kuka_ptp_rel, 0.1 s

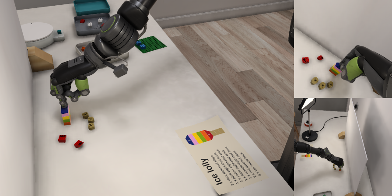R joints 114 8 28 72 72 23 -88, 675 -46 59, 20 4 -98, 98 -2 20, 0, tips 22 47 76, 21 54 110, 6 50 71, -12 46 64, -27 44 58. Torso joints 672. Camera 581 559 520, -13 -78 -61, -98 18 -1

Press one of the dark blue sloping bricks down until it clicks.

PTP_REL {A1 0.88, A2 0.32, A3 0.09, A4 0.83, A5 -1.25, A6 0.10, A7 1.33}
